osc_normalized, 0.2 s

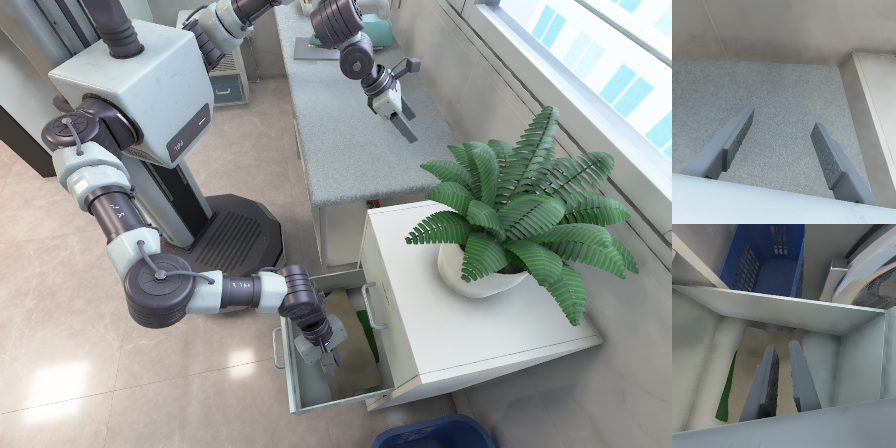R 670 -367 129, 48 -34 -81, -57 -82 2, 15. L 671 174 455, 65 18 -74, 26 -97 -1, 76. Camera 694 -490 962, -17 53 -83, 94 34 2

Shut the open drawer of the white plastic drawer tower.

[-0.061, 0.065, 0.133, 0.029, 0.057, 0.326, 0.88, 0.000, 0.000, 0.000, 0.000, 0.000, 0.000, -0.45]
